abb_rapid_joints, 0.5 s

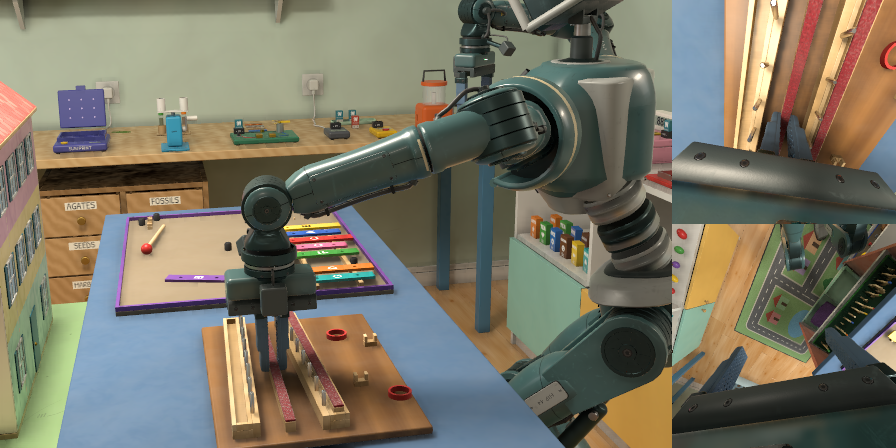R joints 138 59 -110 120 -59 98 -121, 339 -241 229, 0 0 -100, 0 100 0, 110. L joints 57 114 -80 79 -72 73 -83, 180 707 33, 0 0 -100, -72 -69 0, 11. Torso joints 248. Base. Camera -480 1554 505, 53 -80 -26, -84 -55 -2
T_ROB_R: MoveAbsJ [137.6,59.4,-109.6,120.5,-58.9,97.5,-121.0], vmax, fine, tool0;
T_ROB_R: g_MoveTo 110.0;
T_ROB_L: MoveAbsJ [56.9,114.1,-80.4,78.7,-72.2,72.5,-83.0], vmax, fine, tool0;
T_ROB_L: g_MoveTo 11.2;
Set_torso [248.2];
Set_base [0.0,0.0,0.0];

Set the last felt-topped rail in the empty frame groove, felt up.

T_ROB_R: MoveAbsJ [137.5,59.4,-109.6,120.5,-58.9,97.5,-121.0], vmax, fine, tool0;
T_ROB_L: MoveAbsJ [56.0,115.5,-71.8,77.6,-72.9,81.0,-83.3], vmax, fine, tool0;
T_ROB_L: g_MoveTo 0.0;
Set_base [0.1,-0.1,0.0];
